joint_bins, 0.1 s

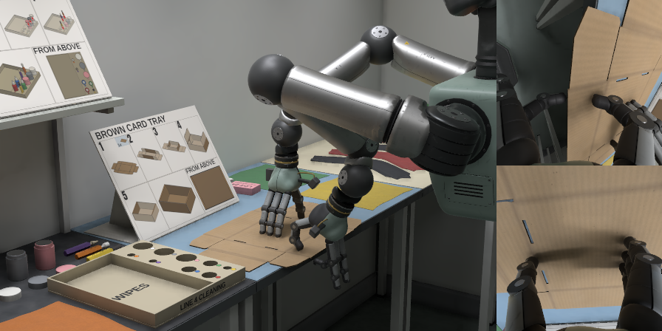R joints 113 7 -125 90 -58 22 85, 550 -31 18, 1 0 -100, 4 100 0, 126, tips 0 -76 144, 23 74 146, 0 75 146, -23 74 146. L joints 110 12 -125 139 -73 -35 33, 422 103 -7, 51 0 -86, 86 -3 51, 36, tips 0 27 129, 23 -101 130, 0 -26 130, -23 -101 130. Torso joints 616. Base. Camera -356 1613 646, 51 -82 -25, -85 -52 -1

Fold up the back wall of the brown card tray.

128 128 128 128 128 128 128 255 128 128 128 128 128 128 128 128 128 128 128 128 128 130 129 126 129 129 123 73 128 128 128 128 128 128 128 128 128 128 128 128 128 128 128 128
